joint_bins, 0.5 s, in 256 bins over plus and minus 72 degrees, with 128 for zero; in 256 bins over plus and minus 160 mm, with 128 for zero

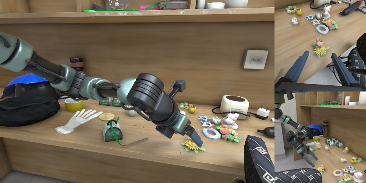R joints -32 55 94 117 -11 -99 99, 515 -168 61, 70 8 -70, 12 -99 0, 69. Torso joints 488. Camera 171 -422 330, 52 79 -31, 84 -55 1

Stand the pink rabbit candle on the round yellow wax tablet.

132 126 128 109 131 140 126 192 128
